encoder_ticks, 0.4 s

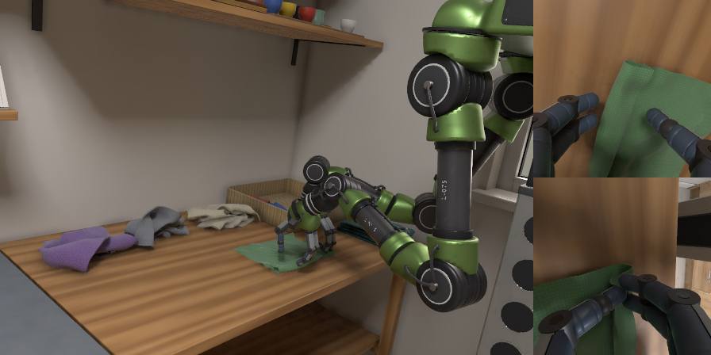R joints -28 16 91 -3 -104 -151, 428 4 22, -59 0 -81, -81 2 59, 0, tips 0 -5 142, 12 5 144, -12 6 145. L joints -13 -21 132 -18 -64 -156, 420 179 47, 18 0 -98, 97 17 17, 47, tips 0 33 145, 12 -32 147, -12 -32 147. Torso joints 588. Base. Camera -283 1156 533, 63 -74 -23, -74 -66 13
1727,2230,3087,2019,865,325,0,0,-5,142,12,5,144,-12,6,145,1897,1814,3550,1843,1315,276,47,0,33,145,12,-32,147,-12,-32,147,588,0,0,2048

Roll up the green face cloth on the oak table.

1722,2220,3109,2005,873,327,13,0,-17,146,12,15,147,-12,16,147,1897,1814,3550,1844,1315,276,48,0,33,145,12,-31,147,-12,-31,147,588,0,0,2048
